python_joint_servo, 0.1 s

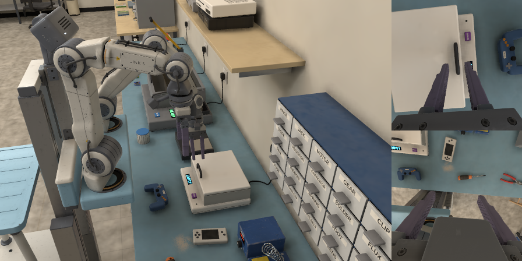R joints 22 -10 110 0 80 -22, 531 -284 504, 0 0 -100, 0 -100 0, 80. L joints -5 38 120 46 28 53, 649 68 183, 0 -34 -94, -100 0 0, 29. Torso joints 931. Camera 396 -1164 1104, 17 83 -53, 98 -21 -2
right.servo_j([0.376, -0.180, 1.919, 0.000, 1.402, -0.377])
right.gripper.move(0.080)
left.servo_j([-0.093, 0.662, 2.097, 0.802, 0.487, 0.932])
left.gripper.move(0.029)
torso.move(0.931)

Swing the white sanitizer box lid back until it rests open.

left.servo_j([-0.094, 0.667, 2.097, 0.812, 0.482, 0.920])
